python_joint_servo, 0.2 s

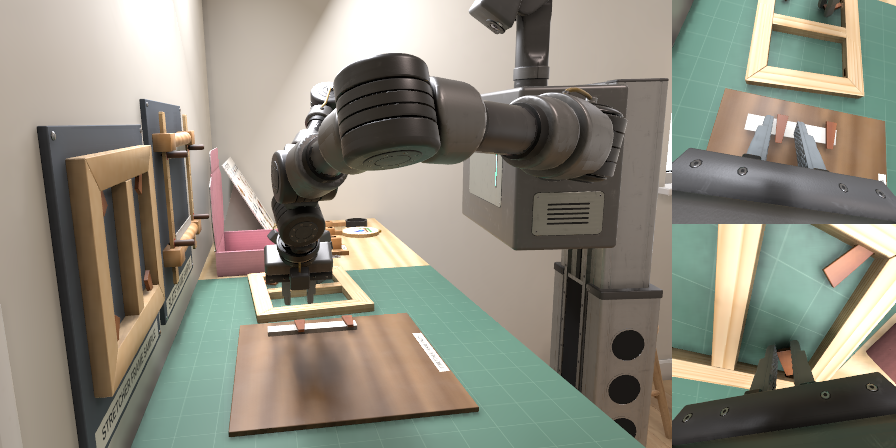R joints 104 17 -126 103 -65 13 -52, 480 -193 18, -12 -13 -98, 71 -71 0, 18. L joints 101 40 -115 114 -35 7 -99, 498 122 78, 6 -57 -82, -99 -11 0, 29. Torso joints 703. Base. Camera 434 1032 388, -1 -98 -19, -100 1 -3
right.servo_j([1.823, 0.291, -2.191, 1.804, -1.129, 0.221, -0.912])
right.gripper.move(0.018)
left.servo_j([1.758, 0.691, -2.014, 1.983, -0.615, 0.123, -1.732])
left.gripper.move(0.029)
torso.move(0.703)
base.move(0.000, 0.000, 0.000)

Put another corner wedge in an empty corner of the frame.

right.servo_j([1.825, 0.308, -2.191, 1.834, -1.129, 0.209, -0.902])
right.gripper.move(0.000)
left.servo_j([1.704, 0.642, -2.010, 1.962, -0.592, 0.065, -1.725])
